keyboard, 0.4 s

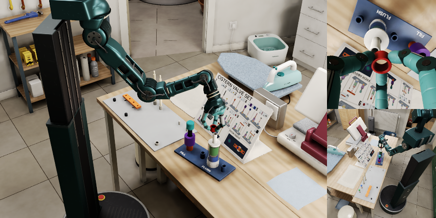R 213 1193 1533, -1 100 1, -65 -1 76, 24, tips 0 -20 152, 17 10 152, -18 10 152. Base. Camera 1431, -1 58 81, 100 1 0

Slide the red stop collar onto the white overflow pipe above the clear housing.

> d6 f5 s7 e1 x15
